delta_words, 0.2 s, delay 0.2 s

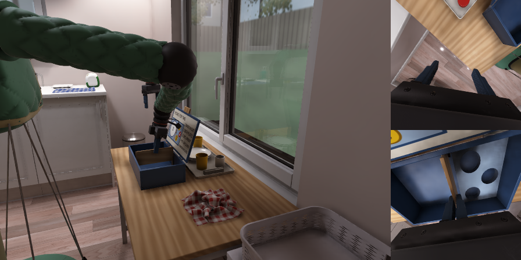R -184 420 1104, -19 98 -8, 38 0 -92, 5. L -257 278 1483, 0 100 -1, -61 -1 -79, 80. Base. Camera 531, 0 28 96, 100 0 0

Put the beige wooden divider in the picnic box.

R left 2 down 37 tipaway 0 close 5 L right 0 B500500500
